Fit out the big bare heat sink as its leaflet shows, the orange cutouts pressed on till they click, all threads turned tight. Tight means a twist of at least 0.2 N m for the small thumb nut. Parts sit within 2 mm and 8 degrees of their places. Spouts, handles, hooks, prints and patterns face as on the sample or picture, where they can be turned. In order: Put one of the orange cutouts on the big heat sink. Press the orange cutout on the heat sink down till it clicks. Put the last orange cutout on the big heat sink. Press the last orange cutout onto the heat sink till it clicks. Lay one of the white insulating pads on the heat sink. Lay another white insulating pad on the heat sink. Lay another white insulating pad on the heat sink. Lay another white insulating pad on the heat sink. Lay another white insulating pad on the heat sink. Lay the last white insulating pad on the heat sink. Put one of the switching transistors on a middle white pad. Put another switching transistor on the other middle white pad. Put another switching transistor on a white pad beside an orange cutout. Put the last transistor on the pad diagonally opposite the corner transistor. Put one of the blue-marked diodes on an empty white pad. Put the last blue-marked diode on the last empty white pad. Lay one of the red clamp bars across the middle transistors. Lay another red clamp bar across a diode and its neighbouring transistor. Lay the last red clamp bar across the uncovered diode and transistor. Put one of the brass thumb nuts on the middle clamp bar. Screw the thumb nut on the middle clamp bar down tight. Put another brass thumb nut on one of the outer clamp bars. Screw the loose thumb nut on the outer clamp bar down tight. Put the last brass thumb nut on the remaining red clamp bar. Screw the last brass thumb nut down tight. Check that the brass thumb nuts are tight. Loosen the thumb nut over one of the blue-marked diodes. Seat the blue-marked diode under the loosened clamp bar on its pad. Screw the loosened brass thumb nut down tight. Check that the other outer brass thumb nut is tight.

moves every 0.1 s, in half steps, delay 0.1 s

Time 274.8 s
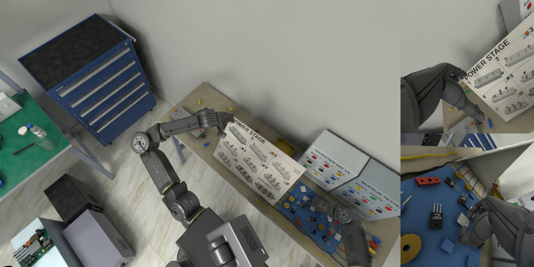C561 R625799300509599509430500571011t514522591i515554592m505537563r492534556l482533550e619740213 L516724379500600499429500430081t513510603i518411604m503410605r489410602l476412586e429707354

Rt500502498i500496497m500500497r500500498l500500498
Rt500503498r500500497l501500498
Rt501505498i501495498m500500497l501500498
Rm500500497r500500498l501501498
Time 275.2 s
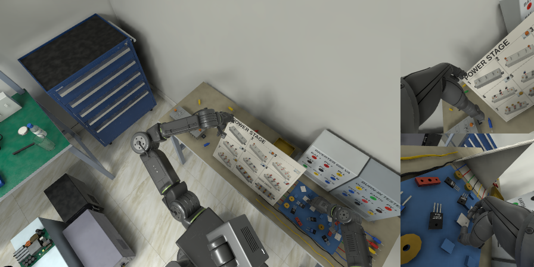C561 R625799300509599509430500571011t514522590i515554592m505537560r492534554l482533549e619740213 L516724379500600499429500430081t513510603i518411604m503410605r489410602l476412586e429707354

Ri501494498r500500498
Rt500504499m500500497r500500498l500500498
R498498499
Rm500500498r500500498l500500498
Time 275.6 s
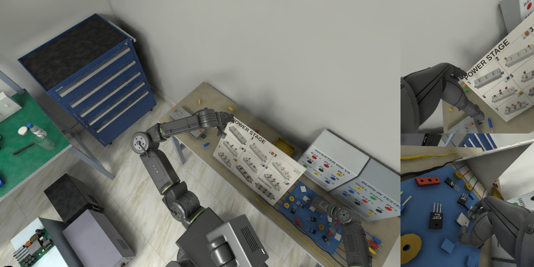C561 R625799300509599509430500571011t515522591i515554592m505537557r492534551l483533546e619740213 L516724379500600499429500430081t513510603i518411604m503410605r489410602l476412586e429707354

R498494499
R499492497
R499486497
R499482497t500504498m500501499r500501499l500501499
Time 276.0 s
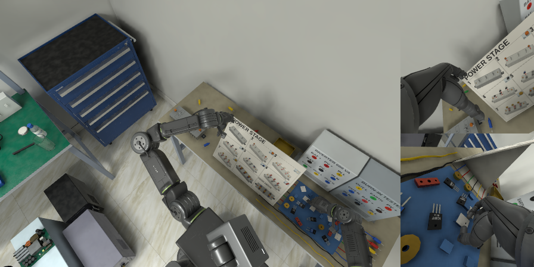C561 R625799300509599509430500571011t515522591i515554592m505537555r492534550l482533545e619740213 L516724379500600499429500430081t513510603i518411604m503410605r489410602l476412586e429707354

R498468499
R498454499
R499436497
R496428494e506466492
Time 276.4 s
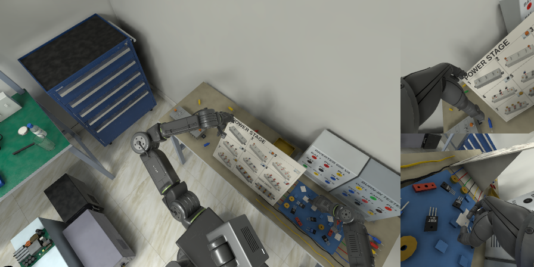C561 R625793300509599509430500571011t515522591i515554592m505538554r492535549l482534544e620738212 L516724379500600499429500430081t513510603i518411604m503410605r489410602l476412586e429707354

R485434484
R474448472
R455468454
R440482440
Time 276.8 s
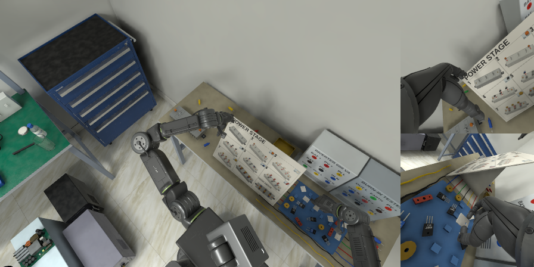C561 R623782298509599509430500571011t515522591i515554592m505538554r492535549l482534544e620733208 L516724379500600499429500430081t513510603i518411604m503410605r489410602l476412586e429707354

R425492425
R415496413
R411498409499500502500
R412498411
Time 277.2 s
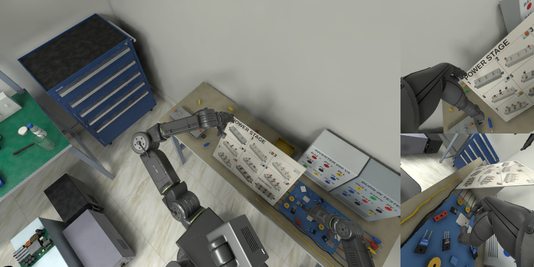C561 R612781287510599509430500571011t515522591i515554592m505538554r492535549l482534544e618731195 L516724379500600499429500430081t513510603i518411604m503410605r489410602l476412586e429707354

R424498426
R441498443
R464498465
R482500482
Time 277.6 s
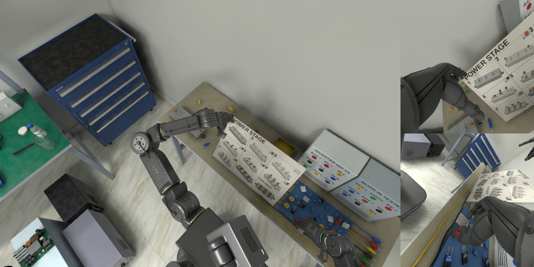C561 R598780273509599509430500572011t515522591i515554592m505538554r492535549l482534544e613729182 L516724379500600499429500430081t513510603i518411604m503410605r489410602l476412586e429707354

R494500493
hold
hold
hold
B500503500
